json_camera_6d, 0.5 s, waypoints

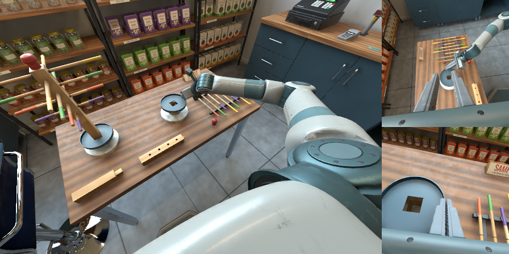R -43 -185 852, -42 0 91, 79 -49 37, 3. L -234 -371 392, 53 18 83, 57 64 -51, 30. Base. Camera 1422, 0 -62 -79
{"right": {"position": [-0.043, -0.185, 0.852], "rotation": [-0.444, -0.872, -0.204, 0.792, -0.489, 0.366], "gripper": 0.003}, "left": {"position": [-0.234, -0.371, 0.392], "rotation": [0.627, -0.743, -0.237, 0.573, 0.645, -0.506], "gripper": 0.030}, "base": [0.000, 0.000, 0.000]}

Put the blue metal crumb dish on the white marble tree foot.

{"right": {"position": [-0.043, -0.173, 0.865], "rotation": [-0.443, -0.873, -0.202, 0.795, -0.488, 0.361], "gripper": 0.000}, "left": {"position": [-0.234, -0.371, 0.392], "rotation": [0.626, -0.743, -0.237, 0.573, 0.645, -0.507], "gripper": 0.030}, "base": [0.000, 0.000, 0.000]}
